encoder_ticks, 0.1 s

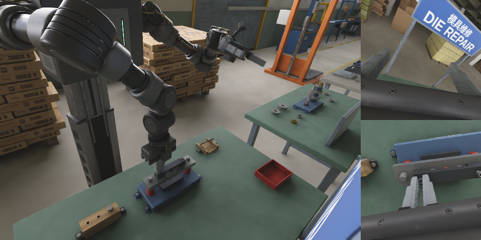R joints 99 -1 -135 96 -44 4 -169, 477 -62 133, 0 0 -100, 8 100 0, 9. L joints 29 47 -5 134 -46 -38 -77, 576 273 485, 92 -39 -7, -35 -87 34, 110. Torso joints 883. Base. Camera 828 -402 670, -52 65 -55, 75 66 6
3169,2031,513,3144,1545,2096,122,9,2379,2584,1990,3573,1526,1619,1176,110,883,0,0,2048

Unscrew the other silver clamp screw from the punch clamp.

3164,2037,525,3142,1531,2093,188,0,2379,2583,1990,3572,1526,1619,1175,110,883,0,0,2048
